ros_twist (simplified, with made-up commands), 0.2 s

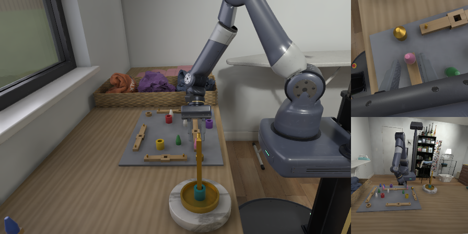R 413 4 55, 0 56 -83, 100 1 1, 36. Camera 422 775 524, 8 -89 -44, -100 -6 -5

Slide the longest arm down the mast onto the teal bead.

twist: {linear: {x: 0.001, y: -0.099, z: 0.072}, angular: {x: 0.09, y: -0.01, z: 0.00}}
gripper: {position: 0.036}
